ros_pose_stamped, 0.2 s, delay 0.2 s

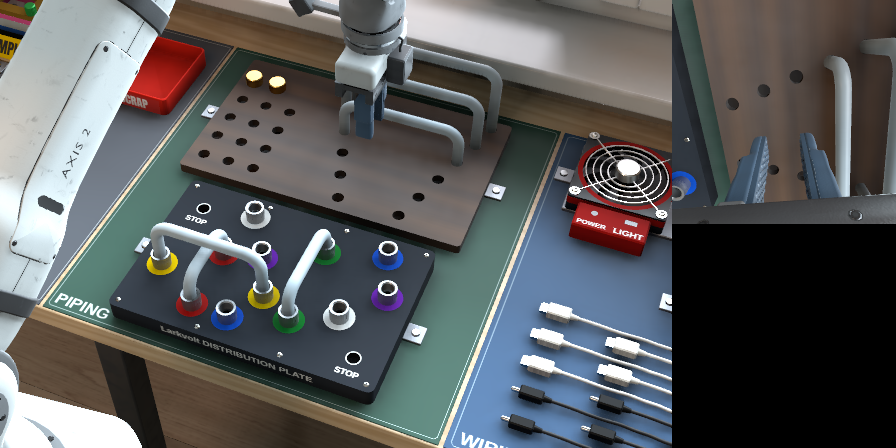R 660 -185 87, 0 0 -100, 99 -11 0, 25. Camera -251 -409 939, 64 19 -74, 27 -96 -1
pose: {position: {x: 0.6601, y: -0.1846, z: 0.0874}, orientation: {x: -0.746, y: -0.666, z: 0.001, w: 0.002}}
gripper: {position: 0.0253}

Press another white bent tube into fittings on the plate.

pose: {position: {x: 0.7110, y: -0.2124, z: 0.0806}, orientation: {x: -0.746, y: -0.666, z: 0.000, w: -0.001}}
